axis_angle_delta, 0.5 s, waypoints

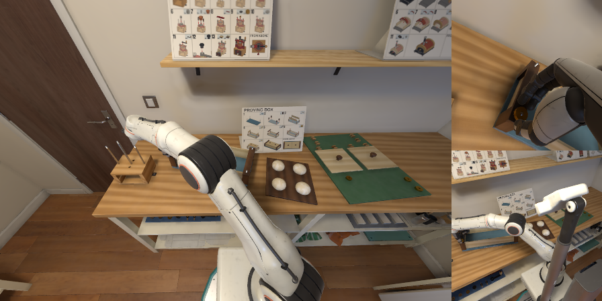R 637 471 1015, 0 -1 -100, 95 -31 0, 30, tips 21 41 177, 34 92 178, 9 92 178, -14 59 86, -31 57 79. Base. Head 0 44. Camera 24 159 1614, 72 0 -70, 0 -100 0

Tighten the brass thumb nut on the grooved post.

position: -0.1 -0.1 0.0; rotation: 0.02 0.01 1.00 40.9; gripper: 3.0; thumb: 0.0 0.0 0.0; index: 0.0 0.0 0.0; middle: 0.0 0.0 0.0; ring: 0.0 -0.1 0.6; little: 0.1 -0.2 0.5
base: 0.0 0.0 0.0
